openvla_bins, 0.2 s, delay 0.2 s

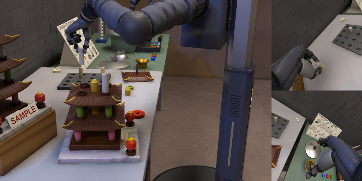R 35 -425 1858, 0 94 33, -95 -11 30, 96, tips 15 -12 123, 21 106 124, 4 106 125, -13 107 122, -28 104 102. L -211 -157 1350, 3 92 39, 90 15 -41, 7, tips 15 -30 124, 16 -60 126, 7 -45 64, -10 -41 58, -21 -41 52. Base. Camera 540, 0 -94 -34

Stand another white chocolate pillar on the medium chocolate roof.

128 128 128 128 128 128 255 128 128 128 128 128 128 128 128 128 128 128 128 128 128 128 130 131 91 129 115 124 0 128 128 128 128 128 128 128 128 128 128 128 128 128 128 128 128 128 128
